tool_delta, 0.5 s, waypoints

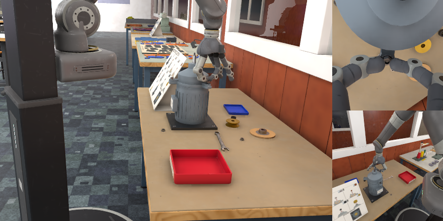R 182 278 1283, 0 100 0, 77 0 64, 7, tips 0 -16 158, 30 114 166, 0 13 160, -30 113 166. Base. Camera 488, 1 31 95, 100 -4 0

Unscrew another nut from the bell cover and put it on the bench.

R500500501500500491502t500499500i500500500m500501500r500499501
